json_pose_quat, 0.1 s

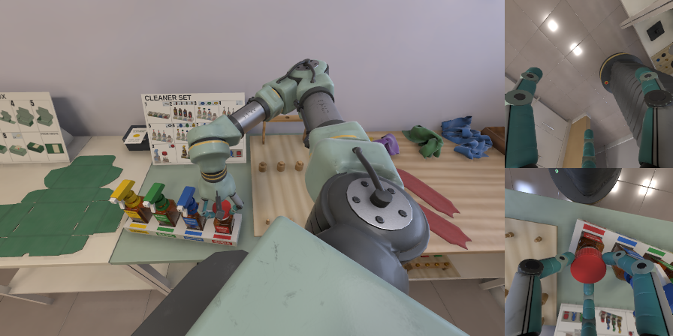R 331 -249 153, 0 0 -100, 94 34 0, 49, tips 0 -33 146, 27 16 146, -29 17 146. L 304 430 349, 0 0 -100, 50 -87 0, 142, tips 0 82 147, 71 -41 147, -71 -41 147. Base. Head -52 47. Camera 73 -62 656, 41 -53 -74, -79 -61 0
{"right": {"position": [0.331, -0.249, 0.153], "rotation": [0.001, -0.576, -0.817, -0.002], "gripper": 0.049, "thumb": [0.000, -0.033, 0.146], "index": [0.027, 0.016, 0.146], "middle": [-0.029, 0.017, 0.146]}, "left": {"position": [0.304, 0.430, 0.349], "rotation": [0.000, 0.966, 0.259, -0.002], "gripper": 0.142, "thumb": [0.000, 0.082, 0.147], "index": [0.071, -0.041, 0.147], "middle": [-0.071, -0.041, 0.147]}, "base": [0.000, 0.000, 0.000], "head": [-0.909, 0.826]}

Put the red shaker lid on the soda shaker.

{"right": {"position": [0.331, -0.249, 0.146], "gripper": 0.034, "thumb": [0.000, -0.026, 0.144], "index": [0.019, 0.011, 0.143], "middle": [-0.020, 0.011, 0.143]}, "left": {"position": [0.304, 0.430, 0.348]}, "head": [-0.907, 0.826]}
